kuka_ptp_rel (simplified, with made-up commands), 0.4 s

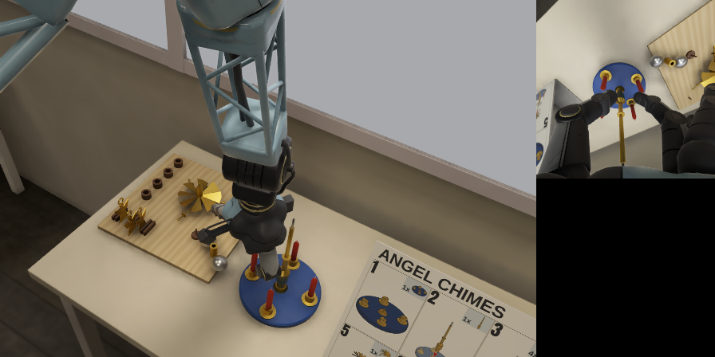R joints 54 46 17 115 -34 16 -42, 536 -395 151, 12 -5 -99, 85 52 8, 27, tips 0 -26 176, 30 124 157, 0 24 178, -30 121 160. Torso joints 638. Camera 24 -406 852, 72 1 -70, 10 -99 9

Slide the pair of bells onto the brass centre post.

PTP_REL {A1 -8.75, A2 0.18, A3 -5.82, A4 -1.09, A5 7.38, A6 -0.01, A7 14.46}
GRIP(26.7)
SET_ring({ring_x 0.0, ring_y -0.9, ring_z 1.0})
